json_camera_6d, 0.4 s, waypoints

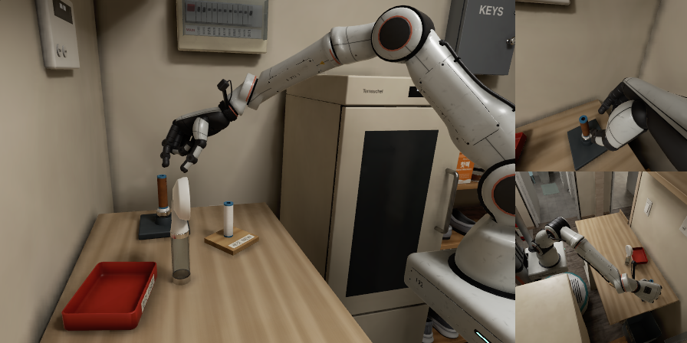R -225 -24 931, -33 92 -23, -87 -21 44, 25, tips 21 34 177, 22 99 178, 9 62 105, -14 57 94, -31 55 85. Base. Camera 419, 3 -96 -28
{"arm": {"position": [-0.225, -0.024, 0.931], "rotation": [-0.357, -0.347, -0.867, -0.873, -0.206, 0.442], "gripper": 0.025, "thumb": [0.021, 0.034, 0.177], "index": [0.022, 0.099, 0.178], "middle": [0.009, 0.062, 0.105], "ring": [-0.014, 0.057, 0.094], "little": [-0.031, 0.055, 0.085]}, "base": [0.000, 0.000, 0.000]}

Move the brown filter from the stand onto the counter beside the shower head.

{"arm": {"position": [-0.251, 0.017, 0.913], "rotation": [-0.350, -0.347, -0.870, -0.879, -0.200, 0.434], "gripper": 0.025, "thumb": [0.021, 0.035, 0.177], "index": [0.022, 0.097, 0.178], "middle": [0.009, 0.062, 0.105], "ring": [-0.014, 0.057, 0.094], "little": [-0.030, 0.055, 0.084]}, "base": [0.000, 0.000, 0.000]}
